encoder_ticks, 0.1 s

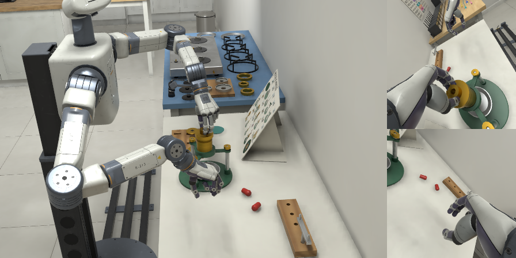R joints -14 65 2 126 51 -59 20, 436 -344 174, 0 -1 -100, 97 24 0, 38, tips 15 20 124, 23 73 126, 6 73 125, -10 40 66, -22 40 59. L joints 85 37 -99 115 73 -44 13, 455 6 222, 0 0 -100, -35 94 0, 23, tips 17 -27 124, 23 -67 125, 5 -63 125, -10 -43 56, -22 -42 51. Torso joints 736. Base. Camera 390 -1558 1047, 1 89 -47, 100 -4 -4
1889,2789,2076,3481,2626,1376,2279,38,15,20,124,23,73,126,6,73,125,-10,40,66,-22,40,59,3018,2473,921,3356,2884,1545,2196,23,17,-27,124,23,-67,125,5,-63,125,-10,-43,56,-22,-42,51,736,0,0,2048

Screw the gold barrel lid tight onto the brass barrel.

2035,2771,1977,3398,2645,1356,2248,32,16,26,123,23,69,125,6,71,125,-10,40,66,-21,39,59,3018,2472,920,3351,2899,1548,2173,8,15,-42,120,22,-59,123,6,-57,122,-11,-42,56,-22,-42,51,736,0,0,2048
